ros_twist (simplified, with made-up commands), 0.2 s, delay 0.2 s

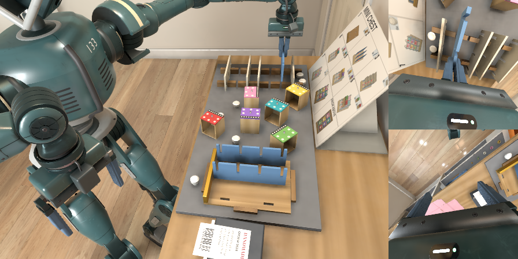R 373 -195 258, 0 0 -100, 0 100 0, 110. L 362 629 130, 0 0 -100, -91 -42 0, 5. Base. Camera 749 -303 706, -50 54 -68, 79 60 -11

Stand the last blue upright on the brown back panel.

right_twist: {linear: {x: 0.000, y: 0.000, z: 0.000}, angular: {x: 0.00, y: 0.00, z: 0.00}}
right_gripper: {position: 0.110}
left_twist: {linear: {x: 0.036, y: -0.110, z: 0.031}, angular: {x: 0.00, y: -0.01, z: -0.33}}
left_gripper: {position: 0.000}
cmd_vel: {linear: {x: 0.000, y: 0.000}, angular: {z: 0.00}}
